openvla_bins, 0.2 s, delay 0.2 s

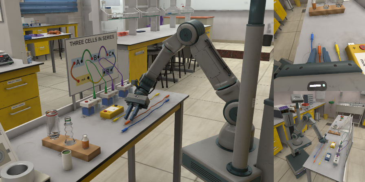R -36 124 1273, -40 78 -47, -86 -15 49, 21. Base. Camera 530, -2 -95 -30

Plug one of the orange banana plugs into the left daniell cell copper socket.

128 129 128 128 128 128 49 128 128 128
